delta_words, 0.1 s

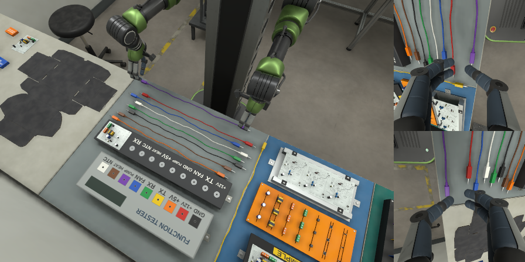R -258 717 605, -13 97 -22, -35 -25 -90, 19, tips 0 -19 145, 12 18 146, -12 18 146. L 184 718 365, -16 96 -24, 53 29 80, 20, tips 0 19 146, 12 -18 147, -12 -18 147. Base. Camera 796, -1 91 42, 100 1 0

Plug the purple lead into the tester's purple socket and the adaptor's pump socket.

R right 5 down 23 away 15 tipaway 6 cw 4 open 1t500500500 L right 2 down 22 away 16 tipaway 3 ccw 4 tipright 6 open 1t500500500i500500500m500500500 B500500500
